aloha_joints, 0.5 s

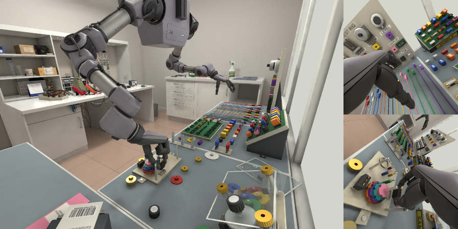R joints -29 53 90 110 -45 -123, 287 -449 53, 41 0 -91, 18 98 8, 12, tips 15 27 124, 22 64 125, 5 45 62, -12 43 55, -28 40 51. L joints -46 20 133 -4 -36 23, 289 320 190, 24 0 -97, -97 0 -24, 96, tips 15 12 123, 26 -105 124, 5 -106 125, -16 -106 122, -40 -102 103. Torso joints 575. Base. Camera 576 -824 391, -52 80 -31, 84 54 -1
[-0.808, 0.355, 2.314, -0.073, -0.627, 0.406, 1.00, 0.015, 0.012, 0.123, 0.026, -0.105, 0.124, 0.005, -0.106, 0.125, -0.016, -0.106, 0.122, -0.040, -0.102, 0.103, -0.503, 0.920, 1.569, 1.912, -0.787, -2.152, 0.12, 0.015, 0.027, 0.124, 0.022, 0.064, 0.125, 0.005, 0.045, 0.062, -0.012, 0.043, 0.055, -0.028, 0.040, 0.051, 0.575, 0.000, 0.000, 0.000]

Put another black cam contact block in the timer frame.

[-0.808, 0.356, 2.314, -0.072, -0.626, 0.407, 1.00, 0.015, 0.012, 0.123, 0.026, -0.105, 0.124, 0.005, -0.106, 0.125, -0.016, -0.106, 0.122, -0.040, -0.102, 0.103, -0.478, 0.886, 1.538, 1.882, -0.810, -2.162, 0.00, 0.018, 0.047, 0.119, 0.020, 0.046, 0.119, 0.005, 0.045, 0.062, -0.012, 0.043, 0.055, -0.027, 0.040, 0.050, 0.575, 0.000, 0.000, 0.000]
